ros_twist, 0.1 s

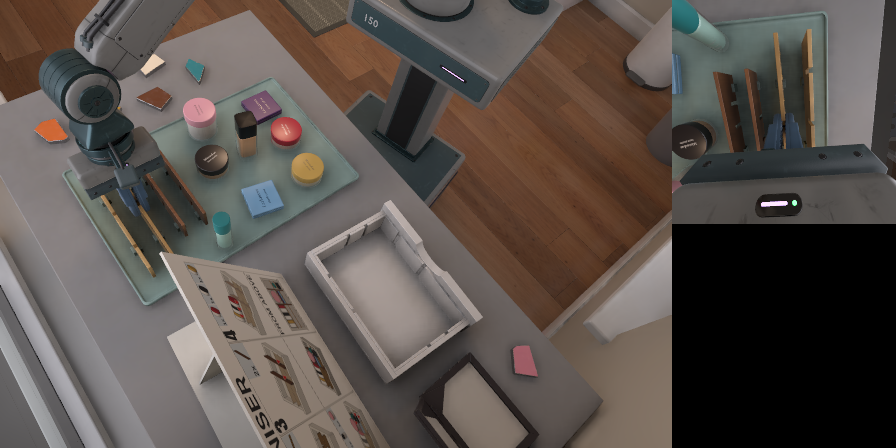R 746 -102 36, 6 19 -98, 97 -25 1, 4. Camera 904 291 721, -44 -18 -88, -60 78 14

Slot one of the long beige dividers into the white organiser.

twist: {linear: {x: -0.010, y: 0.011, z: 0.150}, angular: {x: 0.00, y: -0.08, z: 0.00}}
gripper: {position: 0.000}
